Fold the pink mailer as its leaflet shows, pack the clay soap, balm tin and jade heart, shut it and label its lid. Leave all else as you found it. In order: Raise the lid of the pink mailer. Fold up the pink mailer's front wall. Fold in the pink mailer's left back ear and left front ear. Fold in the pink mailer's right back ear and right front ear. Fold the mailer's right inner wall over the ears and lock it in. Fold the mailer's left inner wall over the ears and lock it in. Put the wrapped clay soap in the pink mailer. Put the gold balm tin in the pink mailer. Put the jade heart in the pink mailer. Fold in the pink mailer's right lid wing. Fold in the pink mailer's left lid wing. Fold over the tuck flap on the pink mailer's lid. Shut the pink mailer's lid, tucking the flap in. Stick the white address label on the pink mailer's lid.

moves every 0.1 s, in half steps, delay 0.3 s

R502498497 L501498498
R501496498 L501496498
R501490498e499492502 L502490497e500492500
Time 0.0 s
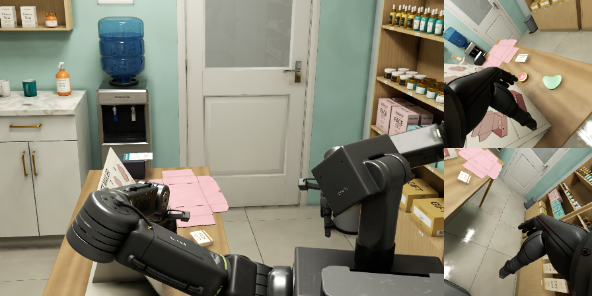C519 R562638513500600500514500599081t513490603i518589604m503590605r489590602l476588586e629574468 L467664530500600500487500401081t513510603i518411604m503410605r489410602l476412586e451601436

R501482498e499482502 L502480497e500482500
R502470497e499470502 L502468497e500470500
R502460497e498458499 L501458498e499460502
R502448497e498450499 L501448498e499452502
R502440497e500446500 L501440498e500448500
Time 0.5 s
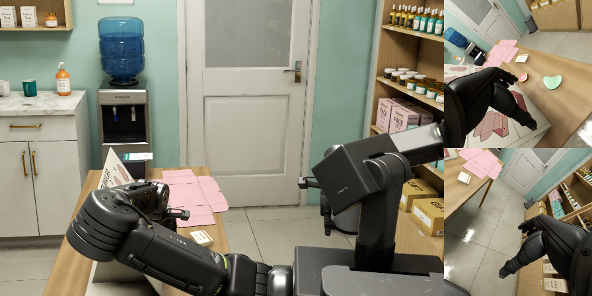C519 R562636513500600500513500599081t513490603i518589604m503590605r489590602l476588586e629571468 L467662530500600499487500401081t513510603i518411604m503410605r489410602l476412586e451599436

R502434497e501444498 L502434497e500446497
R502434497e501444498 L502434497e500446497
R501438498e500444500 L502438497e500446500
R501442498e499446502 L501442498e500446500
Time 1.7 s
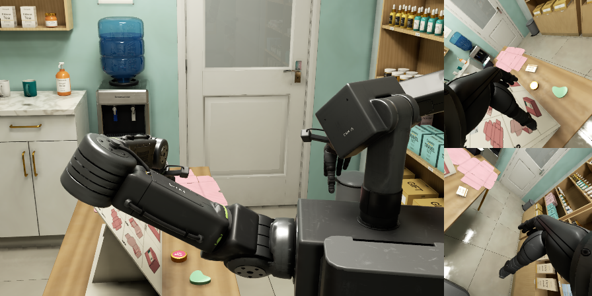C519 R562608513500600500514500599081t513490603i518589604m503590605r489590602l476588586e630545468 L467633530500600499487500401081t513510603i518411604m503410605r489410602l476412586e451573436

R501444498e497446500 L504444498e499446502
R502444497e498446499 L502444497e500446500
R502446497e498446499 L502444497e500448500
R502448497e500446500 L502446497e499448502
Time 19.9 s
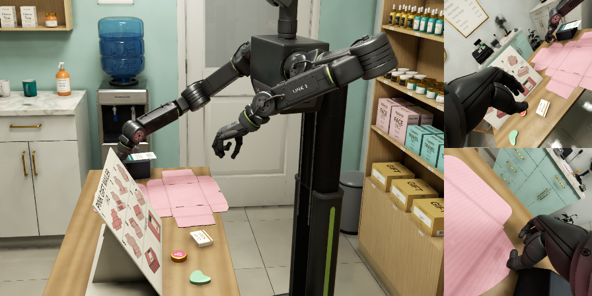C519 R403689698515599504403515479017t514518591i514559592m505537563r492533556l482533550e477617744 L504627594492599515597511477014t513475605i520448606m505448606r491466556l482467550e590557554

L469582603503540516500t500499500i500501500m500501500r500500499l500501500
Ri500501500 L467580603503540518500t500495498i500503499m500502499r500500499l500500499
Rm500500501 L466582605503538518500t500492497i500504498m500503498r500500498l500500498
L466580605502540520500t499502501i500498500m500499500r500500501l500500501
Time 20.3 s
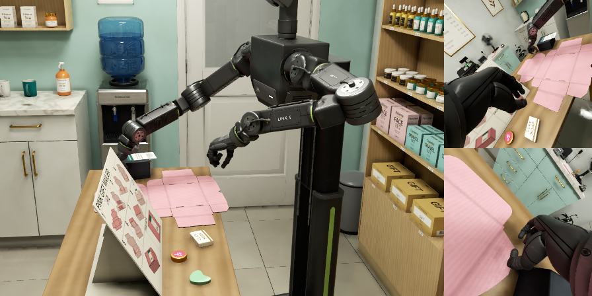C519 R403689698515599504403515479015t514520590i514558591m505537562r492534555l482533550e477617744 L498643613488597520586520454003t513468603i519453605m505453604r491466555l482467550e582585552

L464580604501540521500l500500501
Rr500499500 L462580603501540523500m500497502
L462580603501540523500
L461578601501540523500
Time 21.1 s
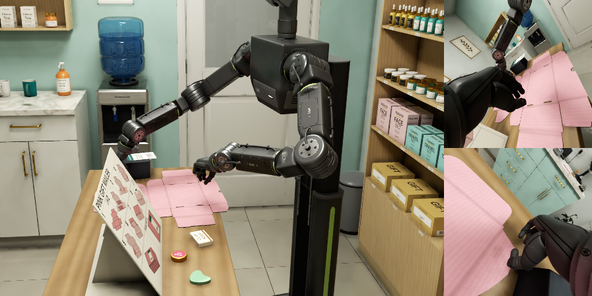C519 R403689698515599503403515479015t514520590i514559591m505537563r492533556l482533550e477617744 L486668645478593530553537424007t512471604i519451605m505451605r491466556l482467550e558619567

L461568588501534530500
L475548563501524521500
L487524534
hold
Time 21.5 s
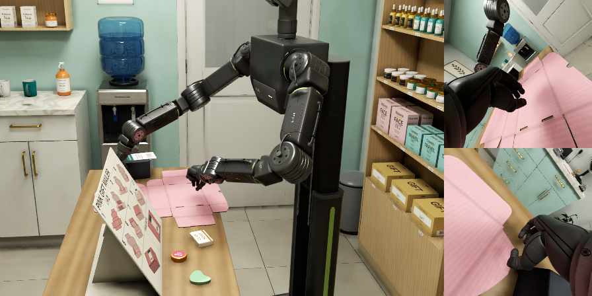C519 R403689698515599503403515479015t514520590i514559591m505537563r492533556l482533550e477617744 L479680662471589536528544415007t512471604i519451605m505451605r491466556l482467550e546628580

hold
hold
hold
hold
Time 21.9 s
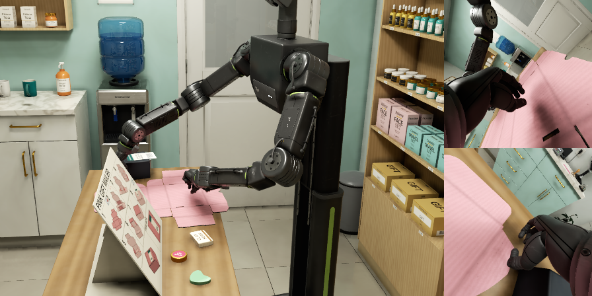C519 R403689698515599503403515479015t514520590i514559591m505537563r492533556l482533550e477617744 L476685668468586540518547413007t512471604i519451605m505451605r491466556l482467550e545631585

hold
R504496499 L503498499
hold
hold
hold
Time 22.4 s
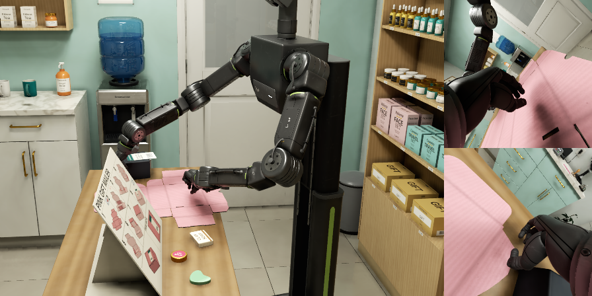C519 R403689698515599503403515479015t514520590i514559591m505537563r492533556l482533550e477617744 L476685668468586540518547413007t512471604i519451605m505451605r491466556l482467550e545631585

R503498503 L504516501
L504532501
R503498503500502500500 L503538503
R503498503 L501532503
hold
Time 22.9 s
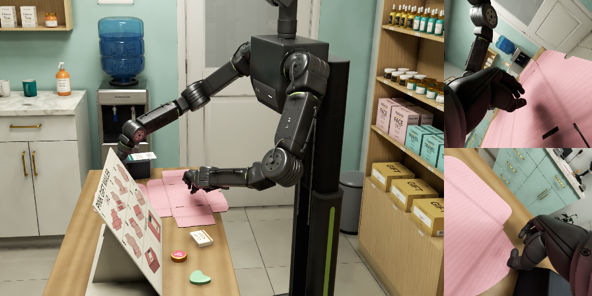C519 R403689698515599503403515479015t514520590i514559591m505537563r492533556l482533550e477617745 L476687668468586540518547413007t512471604i519451605m505451605r491466556l482467550e546633586

L503508499
Lt501502501
hold
Lt502504501
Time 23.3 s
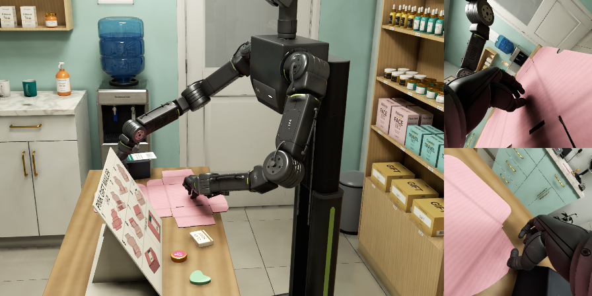C519 R404688698515599503403515480015t514520590i514559591m505537563r492533556l482533550e477617745 L476690668468586540518547413005t512469604i519451605m505451605r491466556l482467550e547634589

hold
L501506503t502506502
L502510501
L503516499t503507502
L503520499t503509502
L503520499t503511503
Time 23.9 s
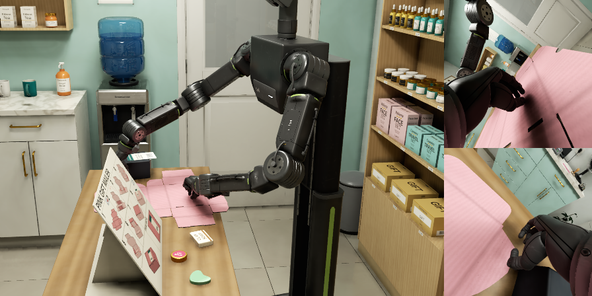C519 R404688698515599503403515480015t514520590i514559591m505537563r492533556l482533550e477617745 L476691668468586540518547413003t512467603i519451605m505451605r491466556l482467550e547635589

L502520501t504514504
L501520503t504516505
L501522503498500499500t505519505
L503524503t505522506
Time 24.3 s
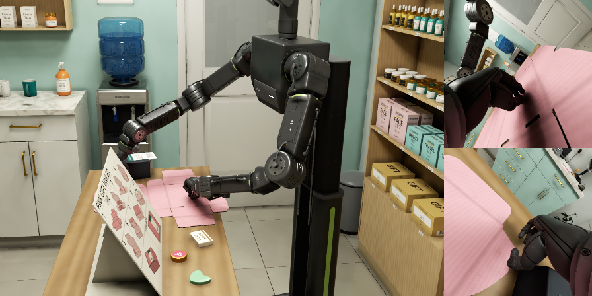C519 R404688698515599503403515480015t514520590i514559591m505537563r492533556l482533550e477617745 L476692667467586540518547414000t511462601i519451605m505451605r491466556l482467550e548635590

Lt506525506
L503524505t506528507
Lt507530507
Lt503515505m500502499
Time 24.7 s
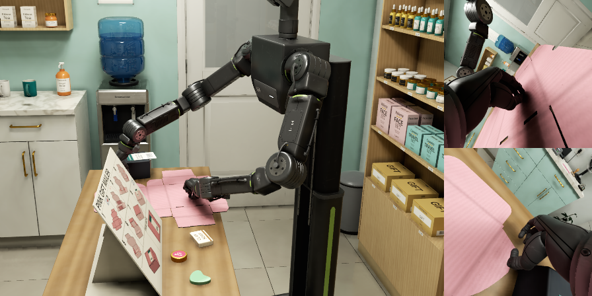C519 R404688698515599503403515480015t514520590i514559591m505537563r492533556l482533550e477617745 L476692666467586540518547414000t511460600i519451605m505451605r491466556l482467550e548636590

Lt502506502i500503499m500504498r500500498l501500498
Lt502505502
Lr500500497
Lt502501502i500505499m500504499l501500498
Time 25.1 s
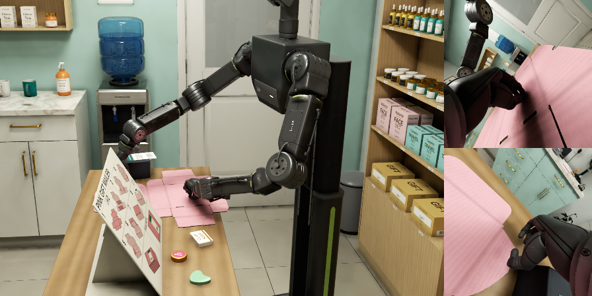C519 R404688698515599503403515480015t514520590i514559591m505537563r492533556l482533550e477617744 L476692666467585540518547414000t511459600i519450605m505451605r491466556l482467550e548636590

L501524503t503501501i500506499m500504498r500500498
L502526501r500500498l500500498
L503528499t502503501i499505499r500500498l500500498
Lt502504502i499504499m499503499r500500498
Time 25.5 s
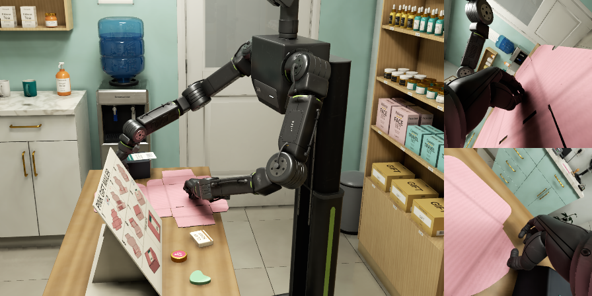C519 R404688698515599503403515480015t514520590i514559591m505537563r492533556l482533550e477617745 L476692666467585541518548414000t511458600i519450605m506452605r492467553l483467547e548636591

Lt501505502m499502499r500500498l500499498
L502528501r500499498
Lt502504502
Lt502503502i500506499m500504498r500499498l500499499
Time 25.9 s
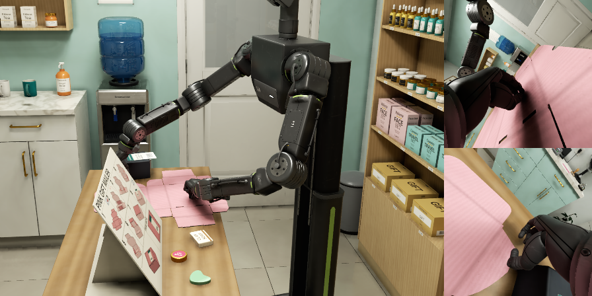C519 R404688698515599503403515480015t514520590i514559591m505537563r492533556l482533550e477617745 L476693666467585541518548414000t512458599i519449605m505452605r492467550l482467545e549636591

Lt502502502i500507499
Lm500505498r500499499l500499499
R499504502
R499512502 L501530503t502503502m500504499r500499499
R501520503 Lt502505502i500506499m500503499
R501524503 Lt501507503r499499499
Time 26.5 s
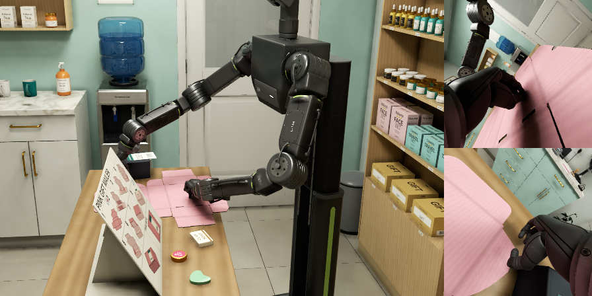C519 R404688698515599503403515480015t514520590i514559591m505537563r492533556l482533550e477617744 L476693666467585541518549414000t512457600i519448605m505452605r492465548l482465543e549636591

R501526503 Lt501508503i500505499m500502499r500499500
R502528501 Lt501509503r500500501l500500501
R504524501 Lr500501502l500501502
R508516502 Lr500501502
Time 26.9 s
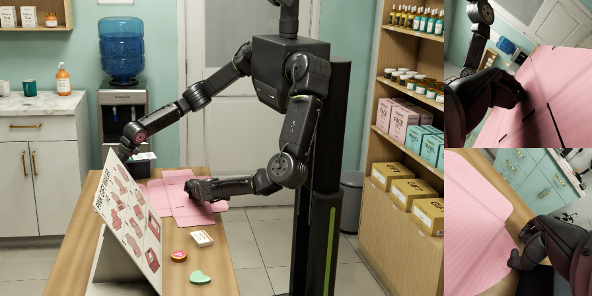C519 R404692698515599503403515480015t514520590i514559591m505537563r492533556l482533550e477618743 L476693666467585542518549415000t512457600i519448605m505452605r492464547l482465543e549636591

R513508506 Lt501505502i500506499m500504498
R517502506 Lt502503502i500507499r500499499l501500499
R517500506
R513502504 Lt502502502m499504498
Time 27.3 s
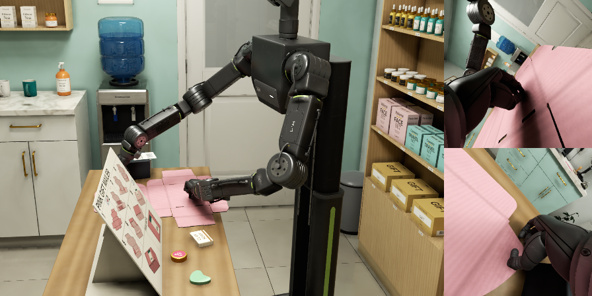C519 R406695699515599503403515480015t514520590i514559591m505537563r492533556l482533550e478620742 L476693666467585542518549415000t512458599i519449605m505452605r492465549l482466545e549636591

Lr500499499l500499499
Ri501494499 Lt501503502
Ri501492499 Lt501505502m500504499
Ri501491499 Lt501506502i499506499m500503499
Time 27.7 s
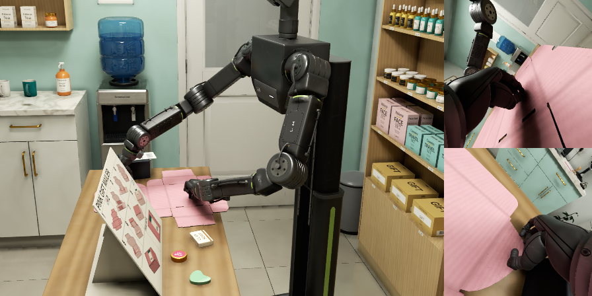C519 R407694699514599503403515480018t514520590i513564592m505537563r492533556l482533550e479620745 L476693666467585542518549415000t512457600i520448605m505452605r492464548l482466544e549636591

Ri501490499 Lt501507503
Ri501489498 Lt501507503m500502499
R505504504i502488498 Lt501506503i500506499m500503499r500501500
R508504502i502488497
R510500503i502487497
R510498503500498500500i502486496
R508490502499498502500
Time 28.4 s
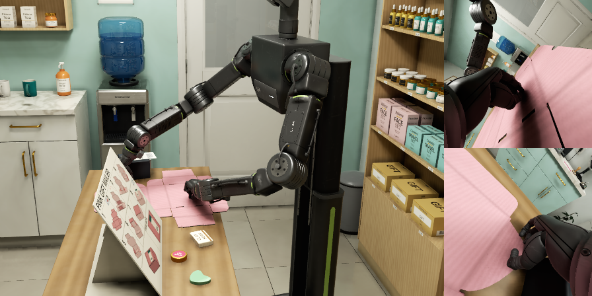C519 R407694699514599503403515480018t514520590i513564593m505537563r492533556l482533550e479620745 L476693666468585542518549415000t512457599i519448605m505452605r492464548l482465543e549636591

R508480501499498504500i503484494
R511468499498500506500
R515456501498500508500i503484493
R518446502496500511500i503483493
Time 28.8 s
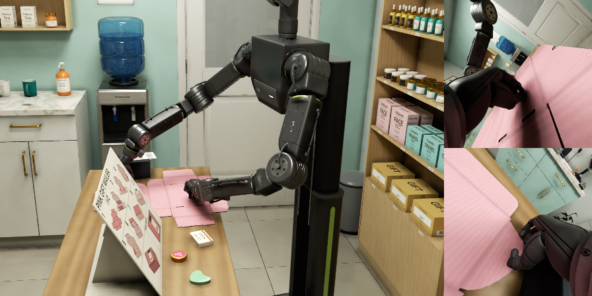C519 R407692700513599503403513480018t514520590i513563593m505537563r492533556l482533550e480620747 L476693666468585542518549415000t512457600i520448605m505452605r492465548l482465543e549636591

R523438501496498513500i503482492
R523452501497498510500
Ri503483492
Lt501507503r500500501l500500501
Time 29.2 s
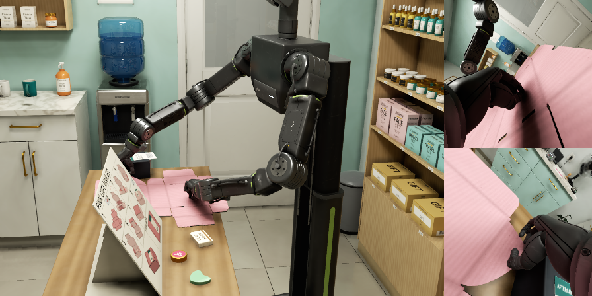C519 R409684700506600502402507480017t514520590i513562592m505537563r492533556l482533550e482618754 L477693666468585542518549415000t512457600i520448605m505452605r492465548l482465543e549636591

Lm500502499
hold
hold
Ri502489496
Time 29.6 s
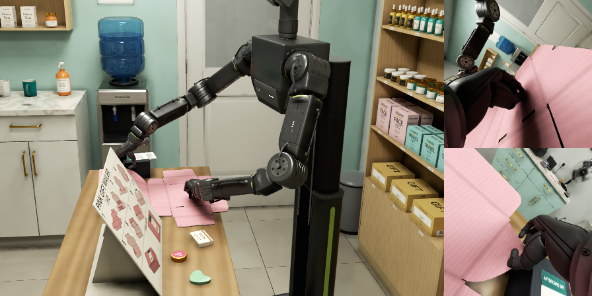C519 R410680700504600501402504480014t514520590i514557590m505537563r492533556l482533550e483617757 L477693666468585542518549415000t512457600i520448605m505452605r492465548l482465544e549636591

R513490498499494502500i502490497e501490517
R525464502498486508500i501491498
R542438507495476515500i501492498 Lt501506503m500503499r500500499
R559422513494470519500i501494499
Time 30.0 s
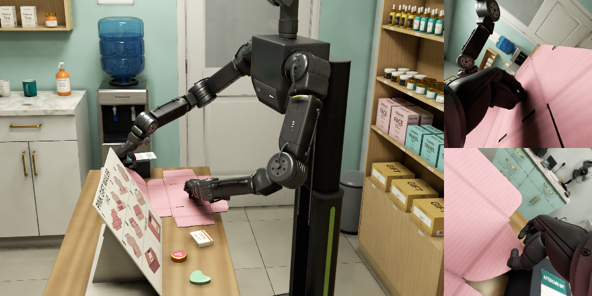C519 R410679701504600501402504480013t514520590i515555589m505537563r492533556l482533550e483617758 L477693666468585542518549415000t512457600i520448605m505452605r492465548l482465544e549636591

R572420517493466521500i500496499
R579422521491464522500i499506502
R588432526489464522500i498510503
R596442527489464520500 Lt501507503i500505499
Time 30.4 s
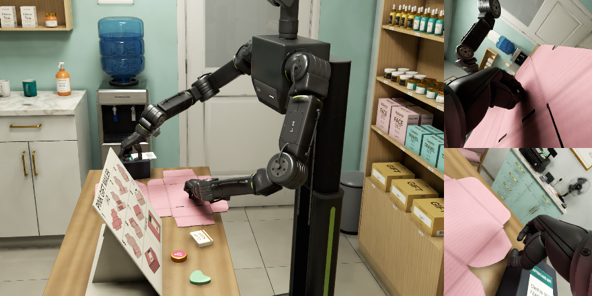C519 R418668702494600498406494466010t514520590i516548588m505537563r492533556l482533550e487612770 L477693666467585542518549415000t512457600i520448605m505452605r492465548l482465544e549636591

R600454528488464519500 Lm500502499r500500501
R606466528488464519500 Lt501508503
R608480529486464518500i500501500 Ll501501500
R611492528484464518500
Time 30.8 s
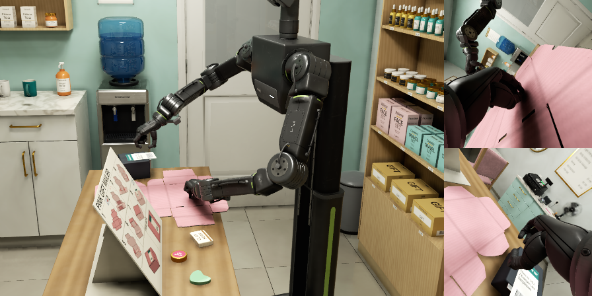C519 R433658706482598490416480449015t514520590i514558591m505537563r492533556l482533550e496601785 L477693666467585542518549415000t512457600i520448605m505452605r492465548l482465544e549636591

R609506527484464516500 L502530501t501505502i500507499m500504498r499500499
R606518524483466513500 Lt501503502l500499499
R602532523484468512500 Lt501502502i499508499m500505498r500499499
R603544521486472510500e543486518 Lr500499499
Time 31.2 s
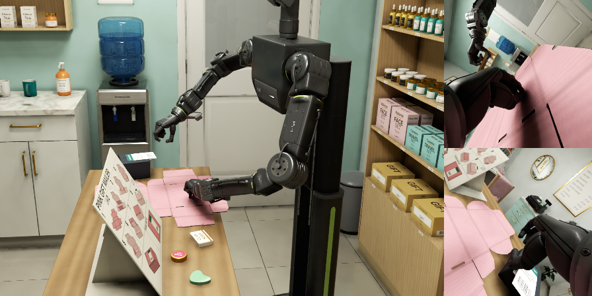C519 R450655711474594478430466437015t514520590i514559591m505537563r492533556l482533550e506589795 L477693666467585541518549415000t512457599i520448605m505452605r492465549l482466544e549636591

R594548520489480507500 Lt501503502
R565536515492488504500 Lt501505502i500507499m500503499
R533520509 Lt501508503i500506499m500502499
Lt501509503i500505499m500501499r500500501l500501501
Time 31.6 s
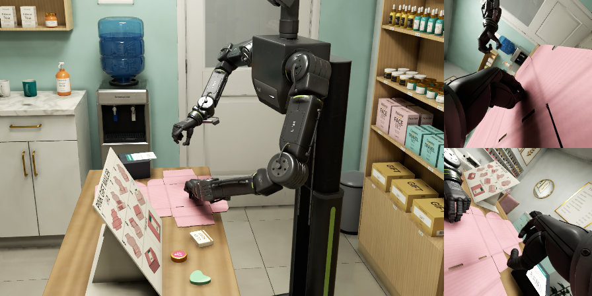C519 R466660714471590467443456430015t514520590i514559591m505537563r492533556l482533550e513585799 L477693666467585542518549415000t512457600i519448605m505452605r492464547l482465543e549636591

R500504500 Lt501510504r500501502
Li501504500m500501500r500501503l500501502
R496502499 Lt501508503i500505499m500502499l501501502
R474504496504504495500 Lt501507503m500503499
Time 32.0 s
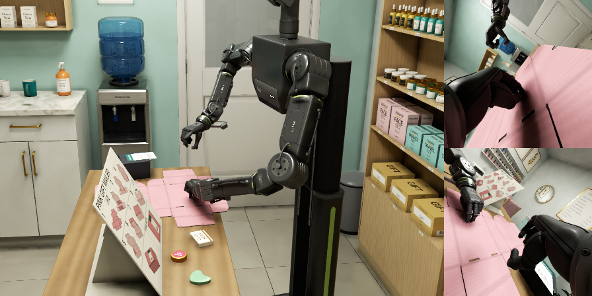C519 R471662715471589464445454430015t514520590i514559591m505537563r492533556l482533550e515586799 L477693666467585542518549415000t512457600i519448605m505451605r492464549l482466544e549636591

R443506488509510490500 Lt501508503
R414508479513516485500 Lt501507503r500500499l500500499
R397508473519520481500 Li500506499l500499499
R390508471519522479500e432538463 Lt501506503r500500498
R381510470524522476500e425544453 Ll500499499
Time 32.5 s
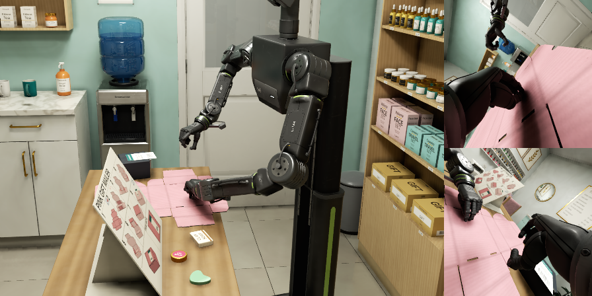C519 R464663714473591469440459431015t514520590i514559591m505537563r492533556l482533550e514590798 L477693666467585541518549415000t512457599i519448605m505452605r492465550l482466546e549636591

R376514468527522475500 Lr500499498
R376520466532522473500 Ll500500499
R378524467534520473500
R386530469538518474500
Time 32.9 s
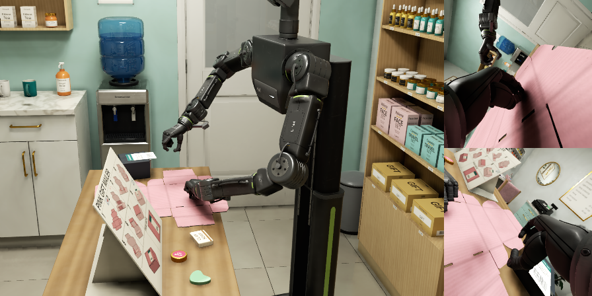C519 R448665710480596482429473435015t514520590i514559591m505537563r492533556l482533550e502597791 L477693666467585541518549415000t512457599i519448605m506451605r492465549l482465544e549636591

R393534474540516475500
R398538477541516478500
R401542481541516478500 Lt501507503r500500501
R405544482543514478500
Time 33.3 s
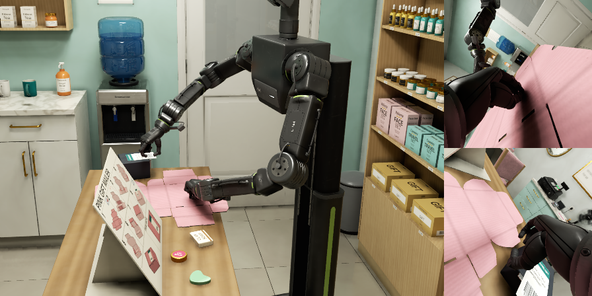C519 R429670706494600502419496441015t514520590i514559591m505537563r492533556l482533550e488605776 L477693666467585542518549415000t512457599i519448605m506451605r492464548l482465544e549636591

R407546482543514478500 Ll500500501
R419548484538512481500
R439554488530510486500
R462558494519508494500
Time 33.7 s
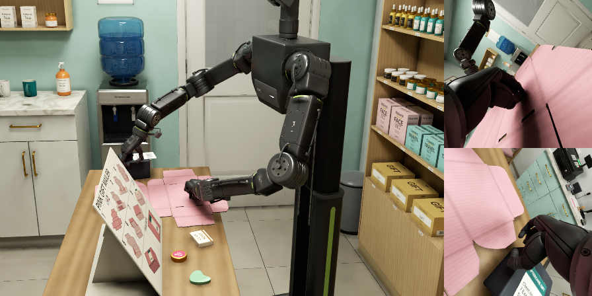C519 R414677703509597525416520449015t514520590i514559591m505537563r492533556l482533550e475609755 L477693666467585542518549415000t512457599i519448605m506451605r492464548l482465544e549636591

R484560499511504497500
R495552503
R501542504
R505528504
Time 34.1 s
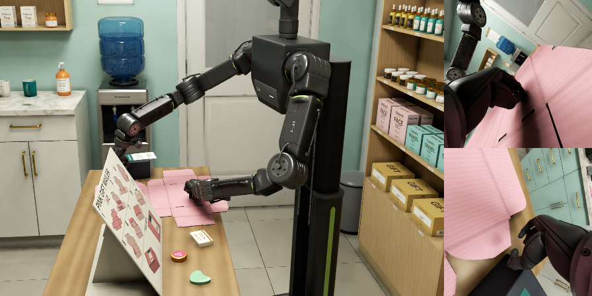C519 R404686701518590539416535458015t514520590i514559591m505537563r492533556l482533550e471611736 L477693666467585542518549415000t512457599i519448605m506451605r492464549l481465544e549636591

R513518504
R517508506
R519502506
R519492506497500503500
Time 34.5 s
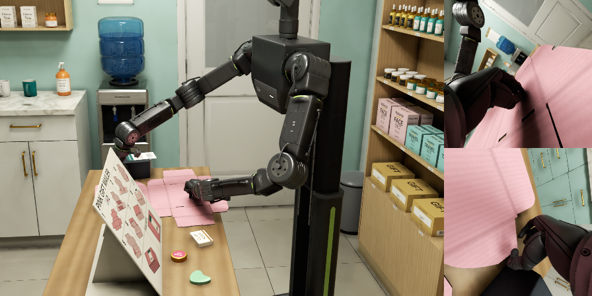C519 R405691702518590540416536459015t514520590i514559591m505537563r492533556l482533550e471613734 L477693666467585542518549415000t512457599i519448605m506451605r492464549l481465544e549636591

R519480506496500507500e506494552
R517466506492502512500e508488566
R517456506486502517500
R521450507480502517500
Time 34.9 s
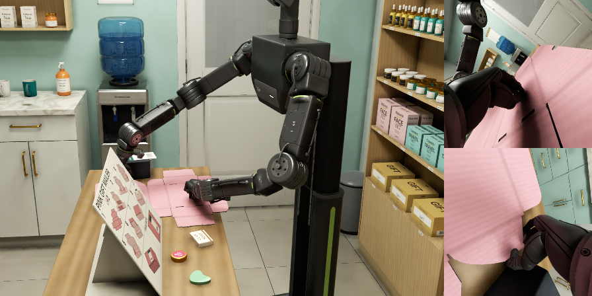C519 R408691702517590540416534458016t514520590i514559591m505537563r492533556l482533550e473614740 L477693666467585542518549415000t512457599i519448605m506451605r492464549l481465544e549636591

R524446510475500517500
R529446509474496517500i500499500
R530446512474494517500
R527458509479494514500
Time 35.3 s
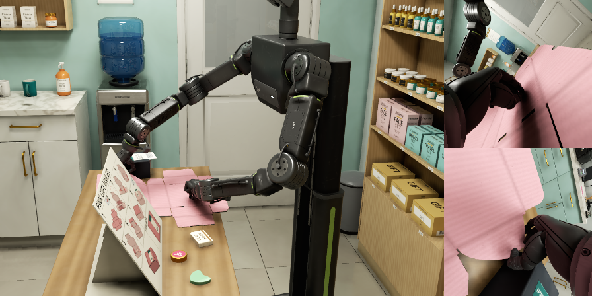C519 R411684703509594532413523457016t514520590i514560591m505537563r492533556l482533550e475611753 L477693666467585542518549415000t512457599i519448605m506451605r492464549l481465544e549636591

R517474507487496508500
hold
Ri500498500
hold
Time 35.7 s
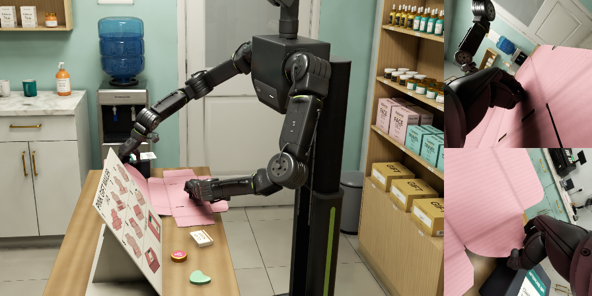C519 R415675704499598519413508452016t514520590i514560592m505537563r492533556l482533550e480609764 L477693666467585542518549415000t512457599i519448605m506451605r492464549l481465544e549636591

Ri500497499
R501500503498498499500
R513486506491496503500
R528472511483492507500
R539460515479490508500
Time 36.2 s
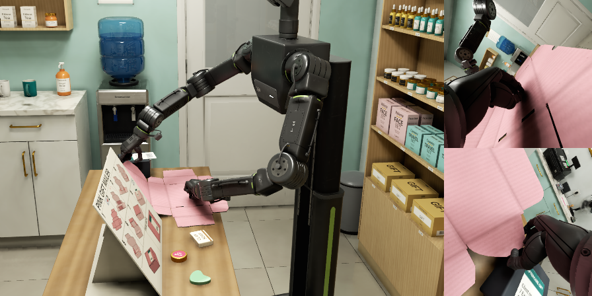C519 R416675704498598518413507451016t514520590i514559592m505537563r492533556l482533550e480609765 L477693666467585542518549415000t512457599i519448605m506451605r492464549l481465544e549636591

R546456515477488507500
R548458514477486505500
R548462514477486505500i500497498
R535474509
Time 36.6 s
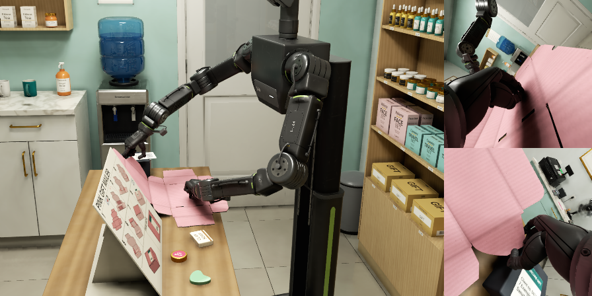C519 R421669705493599508415499447016t514520590i514559592m505537563r492533556l482533550e485605773 L477693666467585542518549415000t512457599i519448605m506451605r492464549l481465544e549636591

hold
hold
hold
hold
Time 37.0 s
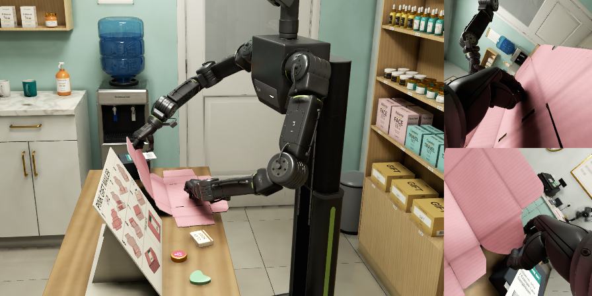C519 R427664707491600498419491443015t514520590i514559591m505537563r492533556l482533550e490601781 L477693666467585542518549415000t512457599i519448605m506451605r492464549l481465544e549636591

R523488507503496511500
R546474513506492521500
R568468518502488526500
R578470519496484524500
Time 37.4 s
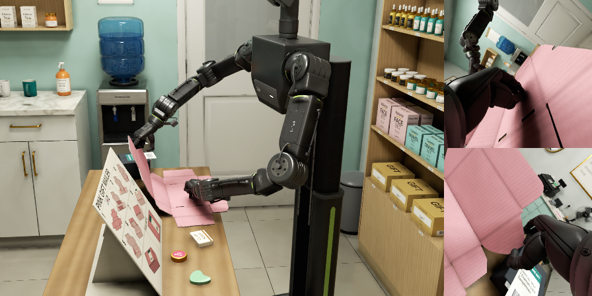C519 R428664707490599498419490442015t514520590i514559591m505537562r492533556l482533550e490601781 L477693666467585542518549415000t512457599i519448605m506451605r492464549l481465544e549636591

R584478521489482522500i500498500
R588486520486482518500
R590496521484482516500
R586502520485482514500
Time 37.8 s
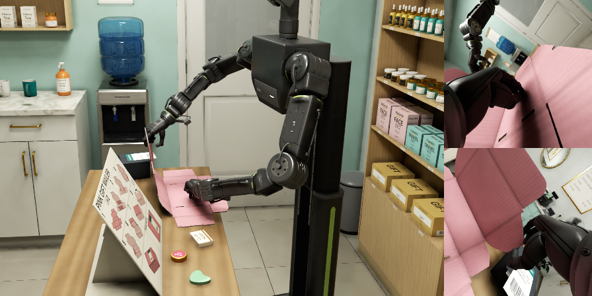C519 R439658710476597496426479437015t514520590i514559591m505537563r492533556l482533550e498595789 L477693666467585542518549415000t512457599i519448605m506451605r492464549l481465544e549636591

R561506513489486509500
R534506507
hold
hold
